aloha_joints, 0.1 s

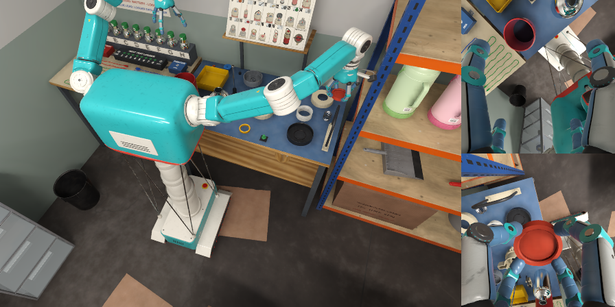R joints 35 124 -40 62 -62 103 28, 225 -719 1245, -1 -1 -100, -44 90 -1, 51, tips 0 -32 122, 32 0 123, 0 32 123, -32 0 123. L joints 125 30 -67 68 -58 112 -15, 380 33 1341, -1 0 -100, 0 -100 0, 126, tips 0 73 123, 73 0 123, 0 -73 123, -73 0 123. Torso joints 495. Base. Camera -634 -616 2019, 52 22 -82, 31 -95 -6
[2.188, 0.528, -1.164, 1.194, -1.005, 1.958, -0.264, 1.00, 0.000, 0.073, 0.123, 0.073, 0.000, 0.123, 0.000, -0.073, 0.123, -0.073, 0.000, 0.123, 0.605, 2.156, -0.702, 1.086, -1.086, 1.791, 0.492, 0.41, 0.000, -0.032, 0.122, 0.032, 0.000, 0.123, 0.000, 0.032, 0.123, -0.032, 0.000, 0.123, 0.495, 0.000, 0.000, 0.000]

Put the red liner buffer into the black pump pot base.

[2.188, 0.528, -1.164, 1.192, -1.005, 1.959, -0.266, 1.00, 0.000, 0.073, 0.123, 0.073, 0.000, 0.123, 0.000, -0.073, 0.123, -0.073, 0.000, 0.123, 0.611, 2.114, -0.766, 1.206, -1.078, 1.662, 0.479, 0.29, 0.000, -0.025, 0.120, 0.020, 0.000, 0.120, 0.000, 0.020, 0.119, -0.020, 0.000, 0.120, 0.495, 0.000, 0.000, 0.000]
